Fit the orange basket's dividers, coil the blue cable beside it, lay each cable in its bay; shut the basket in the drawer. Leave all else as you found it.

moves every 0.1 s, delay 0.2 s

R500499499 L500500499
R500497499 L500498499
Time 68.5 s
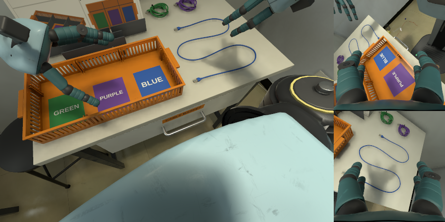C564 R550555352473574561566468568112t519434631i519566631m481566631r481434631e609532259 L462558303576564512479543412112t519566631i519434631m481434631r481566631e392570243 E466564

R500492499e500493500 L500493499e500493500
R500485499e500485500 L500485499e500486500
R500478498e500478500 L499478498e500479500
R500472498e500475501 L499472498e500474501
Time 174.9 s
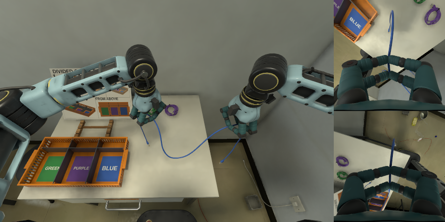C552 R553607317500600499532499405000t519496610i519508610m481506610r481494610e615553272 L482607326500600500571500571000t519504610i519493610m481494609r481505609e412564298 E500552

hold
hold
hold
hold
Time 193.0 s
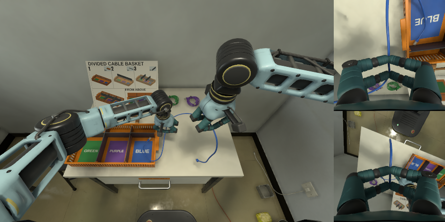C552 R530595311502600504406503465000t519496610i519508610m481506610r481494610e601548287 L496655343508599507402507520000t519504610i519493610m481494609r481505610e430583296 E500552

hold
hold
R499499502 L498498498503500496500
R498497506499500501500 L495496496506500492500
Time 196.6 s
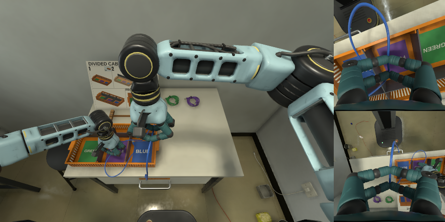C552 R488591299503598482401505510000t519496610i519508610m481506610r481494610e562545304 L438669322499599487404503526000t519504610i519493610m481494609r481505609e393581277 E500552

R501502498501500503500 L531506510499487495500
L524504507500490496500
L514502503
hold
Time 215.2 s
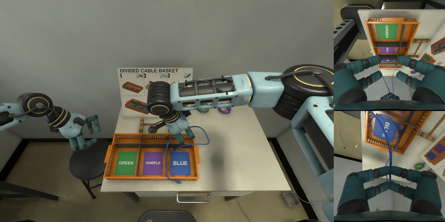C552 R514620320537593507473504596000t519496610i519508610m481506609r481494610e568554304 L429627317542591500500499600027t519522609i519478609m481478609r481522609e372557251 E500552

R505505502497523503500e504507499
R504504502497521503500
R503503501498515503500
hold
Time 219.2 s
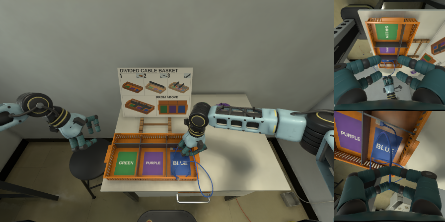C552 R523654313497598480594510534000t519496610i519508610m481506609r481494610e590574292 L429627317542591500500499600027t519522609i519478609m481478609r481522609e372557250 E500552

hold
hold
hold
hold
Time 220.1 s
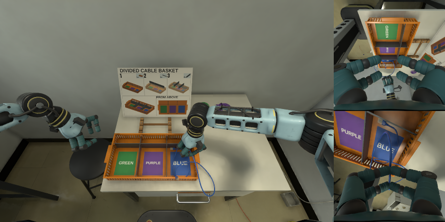C552 R521651313495599483592511538000t519496610i519508610m481506609r481494610e590573292 L429627317542591500500499600027t519522609i519478609m481478609r481522609e372557250 E500552

R478472506511491510500
R479471507510491510500
R481470507510492510500
R482470508510493510500
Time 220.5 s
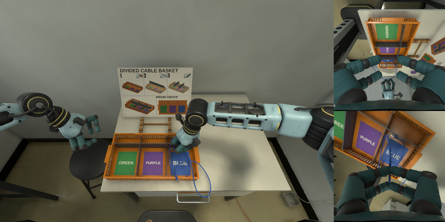C552 R512642316486599496586515550000t519496610i519508610m481506609r481494610e591569293 L429627317542591500500499600027t519522609i519478609m481478609r481522609e372557251 E500552

R483470509510493510500
R484469510510494510500
R485469511510495510500
R487469513509496510500e503490500
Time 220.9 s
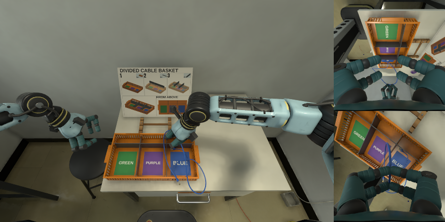C552 R505631319474596506579518559000t519496610i519508610m481506609r481494610e592566293 L429627317542591500500499600027t519522609i519478609m481478609r481522609e372557251 E500552

R489469514508496509500
R491469517507497508500
R494470518506498506500
R499472522505500503500
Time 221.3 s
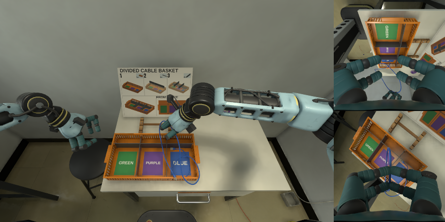C552 R500620325463592514573519566000t519496610i519508610m481506609r481494610e593563293 L429627317542591500500499600027t519522609i519478609m481478609r481522609e372557251 E500552

R504474524504502500500
R511478525504506497500
R516481525504508495500
R520484524505510493500
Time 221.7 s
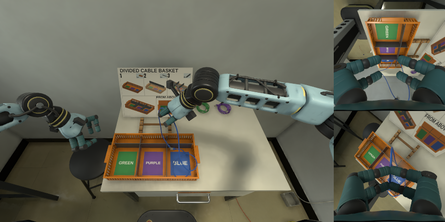C552 R500610333460590520573518566000t519496610i519508610m481506609r481494610e593560294 L429627317542591500500499600027t519522609i519478609m481478609r481522609e372557251 E500552

R523486524505512492500
R525488523505513491500
R526488523505513490500e497484503
R527489522505513489500
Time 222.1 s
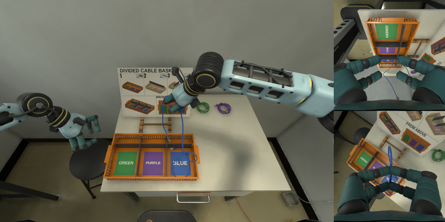C552 R507605342471591529582508557000t519496610i519508610m481506609r481494610e593556294 L429627317542591501500499600027t519522609i519478609m481478609r481522609e372557250 E500552

R527490522504513489500
R528491521503514489500
R529491521503514489500
R530492519502514489500
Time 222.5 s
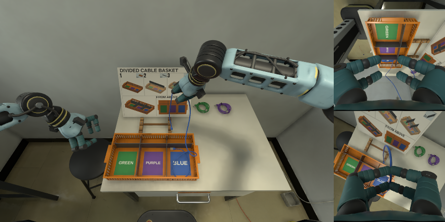C552 R517601351488592537590495543000t519496610i519508610m481506609r481494610e591551295 L429626317542591501500499600027t519522609i519478609m481478609r481522609e372556250 E500552

R530492518502514489500
R531493517501514490500
R533494514499513491500
R535497510497512494500
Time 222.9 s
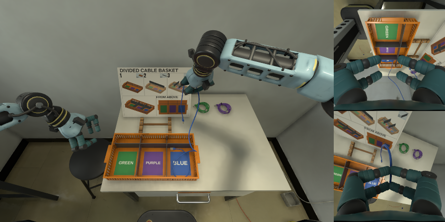C552 R527598358507592539595482527000t519497610i519508610m481506609r481494610e589548296 L429626316542591501500499600027t519522609i519478609m481478609r481522609e372556250 E500552

R536501504494511498500e507497496
R535508500490509504500
R532514497487508510500
R527519495486506514500
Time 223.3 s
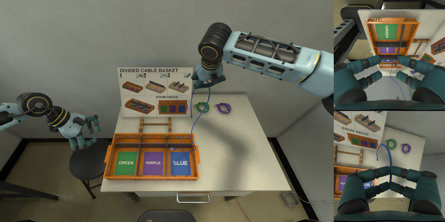C552 R541599362517594531597478513000t519497610i519508610m481506609r481494610e591548295 L429627316542591500500499600027t519522609i519478609m481478609r481522609e372557250 E500552

R523521493486505517500
R518521492487503518500
R515522491487502519500
R513522490488501519500
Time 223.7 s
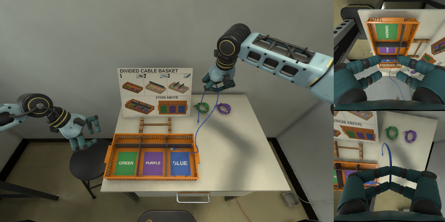C552 R549606360499599513600499509000t519497610i519508610m481506609r481494610e597553291 L429627316542591500500499600027t519522609i519478609m481478609r481522609e372557250 E500552

R512523489488500519500
R510523488488499520500
R508522488489498520500
R506519489491498517500
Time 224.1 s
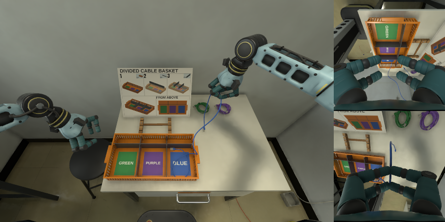C552 R553614356476597498597524507000t519497610i519508610m481506609r481494610e600559288 L429627316542591501500499600027t519522609i519478609m481478609r481522609e371557250 E500552

R505514490494498513500
R503508493
R501503496498499503500
hold
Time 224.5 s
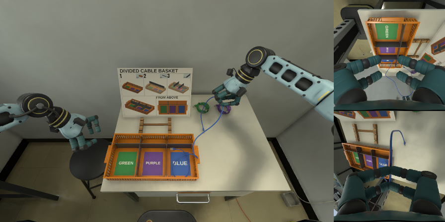C552 R554620353460591489591541506000t519497610i519508610m481506609r481494610e601564286 L429627316542591500500499600027t519522609i519478609m481478609r481522609e371557250 E500552

hold
hold
R501500499
hold
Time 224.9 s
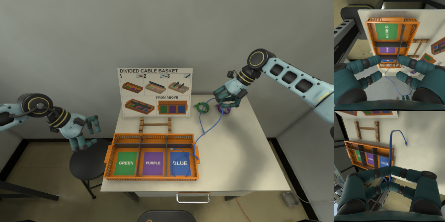C552 R554620352459590488591542506000t519497610i519508610m481506609r481494610e601564287 L429627316542591500500499600027t519522609i519478609m481478609r481522609e372557250 E500552

hold
hold
hold
hold
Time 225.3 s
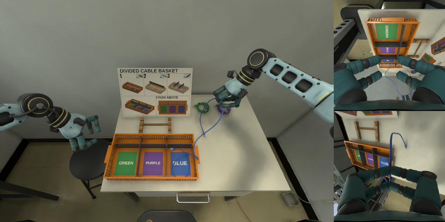C552 R554620353459591488591542506000t519497610i519508610m481506609r481494610e601564287 L429627316542591500500499600027t519522609i519478609m481478609r481522609e371557250 E500552

R496504499501497497500
R491509499502493494500
R484514498504489490500
R480518498505487487500
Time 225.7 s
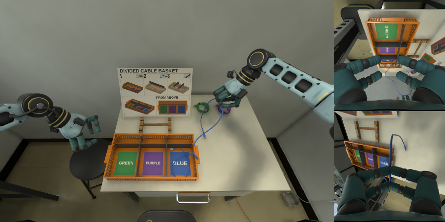C552 R553621353461591487591540508000t519497610i519508610m481506609r481494610e599564288 L429627316542591500500499600027t519522609i519478609m481478609r481522609e371557250 E500552

R477520498506485485500e480500515
R475522498507485485500e479499515
R475522498508485487500
R475521498509486488500
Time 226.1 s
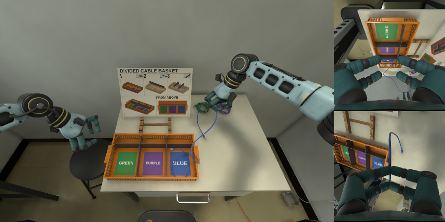C552 R545629352481597488593522528000t519497610i519507610m481506609r481494610e593564292 L429627316542591500500499600027t519522609i519478609m481478609r481522609e372557250 E500552

R474521497509486489500
R473520496510487490500
R472518496510488492500
R471517496509490494500
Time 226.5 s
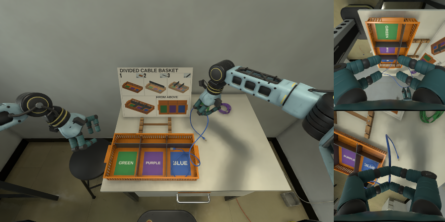C552 R536636352496600497589505545000t519497610i519507610m481506609r481494610e587565296 L429626316542591501500499600027t519522609i519478609m481478609r481522609e372556250 E500552

R471515496509492496500
R471514496508493497500
R470511496507495499500
R469510495506497501500e483504504
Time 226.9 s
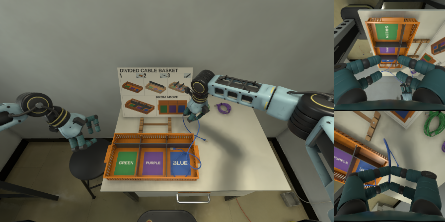C552 R526642351503600508583493555000t519497610i519507610m481506609r481494610e581568298 L429627316542591500500499600027t519522609i519478609m481478609r481522609e372556250 E500552

R469508493506499503500
R469506492506500504500
R470505490505501505500
R470505488505501505500
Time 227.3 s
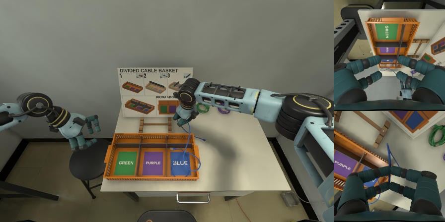C552 R515646350501599515582491556000t519497610i519507610m481506609r481494610e575570299 L429627316542591500500499600027t519522609i519478609m481478609r481522609e372557250 E500552

R471505487504502506500
R471504486504503506500
R471503485504504507500e490505501
R471503484504505507500
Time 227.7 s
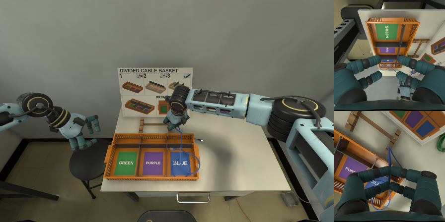C552 R505648346496598520583493555000t519497610i519507610m481506609r481494610e571573299 L429627316542591500500499600027t519522609i519478609m481478609r481522609e372557250 E500552

R472503482503506508500
R472502482503508509500
R472501482503509511500
R473500483503510511500
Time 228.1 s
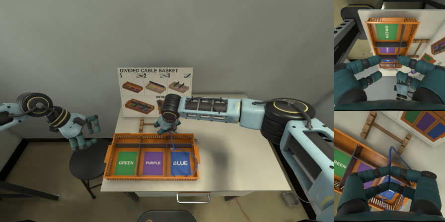C552 R493649340488596525588499547000t519497610i519507610m481506609r481494610e568575299 L429627316542591500500499600027t519522609i519478609m481478609r481522609e372557250 E500552

R478500485502509510500
R484500487502508508500
R491499492
R496499496501502503500
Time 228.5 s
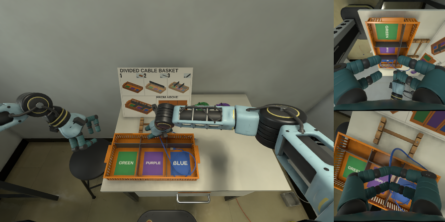C552 R484649335480593530593509537000t519497610i519507610m481506609r481494610e567579298 L429627317542591500500499600027t519522609i519478609m481478609r481522609e372557250 E500552

hold
hold
hold
hold
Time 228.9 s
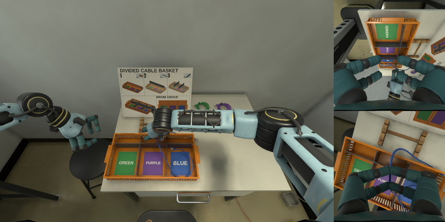C552 R483649334478593531593511535000t519497610i519507610m481506609r481494610e567579298 L429627317542591500500499600027t519522609i519478609m481478609r481522609e372557250 E500552

hold
hold
hold
R505503498498502501500e501499500
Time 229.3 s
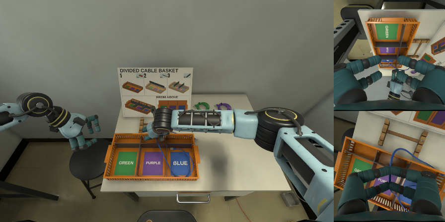C552 R483649334478593531593511535000t519497610i519507610m481506609r481494610e567579298 L429627317542591500500499600027t519522609i519478609m481478609r481522609e372557250 E500552

R508508496495505501500e503501499
R512513495492508502500e506504497
R515516494491509503500
R517517494490510504500
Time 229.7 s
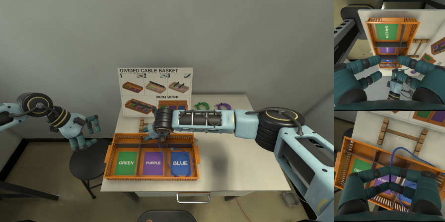C552 R485652333478594527594513530000t519497610i519507610m481506609r481494610e568580297 L429627317542591500500499600027t519522609i519478609m481478609r481522609e372557251 E500552

R517517493490511505500
R517517493490511505500
R516518492490510506500
R517518493490510506500
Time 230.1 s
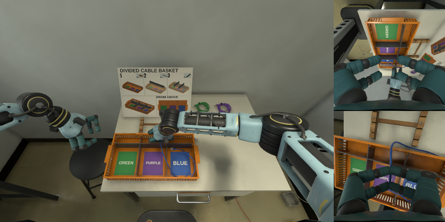C552 R490658331476595518596522515000t519497610i519507610m481506609r481494610e572583295 L429627317542591500500499600027t519522609i519478609m481478609r481522609e372557250 E500552

R517518493491510506500
R517518493491510507500
R517518493492510507500
R517518493492509507500
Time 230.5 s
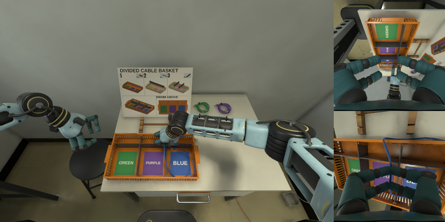C552 R495664329471595511596529502000t519497610i519507610m481506609r481494610e577587291 L429627317542591500500499600027t519522609i519478609m481478609r481522609e372557250 E500552

R517519493492509508500
R517519493492509509500e512507489
R517519493493509509500
R517518493493509509500
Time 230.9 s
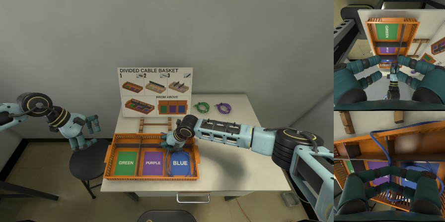C552 R500671327463593505592537488000t519497610i519507610m481506609r481495610e582590286 L429627317542591500500499600027t519522609i519478609m481478609r481522609e372557250 E500552

R516517493494509508500
R515515494495507507500
R512512495496506506500
R507507497
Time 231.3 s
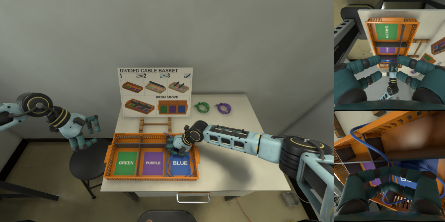C552 R506678325453588502585545473000t519497609i519507610m481506609r481495610e586593282 L429627317542591501500499600027t519522609i519478609m481478609r481522609e372557251 E500552

hold
hold
hold
hold
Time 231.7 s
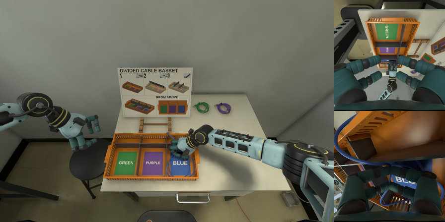C552 R508680324451587501583547470000t519497609i519507610m481506609r481495610e587594280 L429627317542591500500499600027t519522609i519478609m481478609r481522609e372557251 E500552

hold
R500499499
hold
hold
R500499499
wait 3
R503499499499496498500
R505499498498492496500
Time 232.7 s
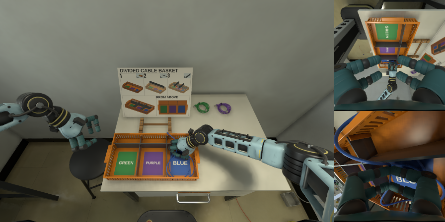C552 R508679324451587501583547470000t519497609i519507610m481506609r481495610e587594281 L429627317542591500500499600027t519522609i519478609m481478609r481522609e372557251 E500552

R507499498498489495500
R507499497497488494500
R507499497497488493500
R506499497498489494500
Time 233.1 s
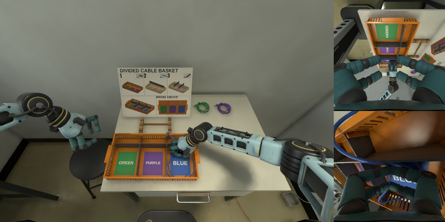C552 R510679323456590494588542479000t519497609i519507610m481506609r481495610e585593283 L429627317542591500500499600027t519522609i519478609m481478609r481522609e372557251 E500552

R505500498499492496500
hold
hold
hold
